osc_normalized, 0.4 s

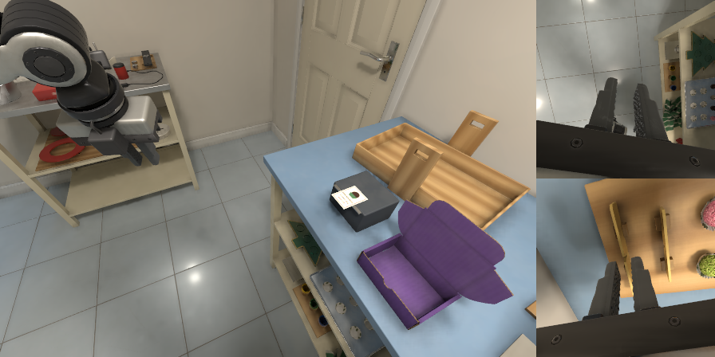R 351 -710 68, 6 -9 -99, -50 86 -10, 14. L 412 260 245, 31 6 -95, 19 -98 0, 20. Base. Camera 121 9 512, 70 8 -71, 11 -99 0

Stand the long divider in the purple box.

[0.005, -0.012, -0.159, 0.000, 0.000, 0.000, 0.74, 0.000, 0.000, 0.000, 0.000, 0.000, 0.000, 0.64, 0.000, 0.000, 0.000]
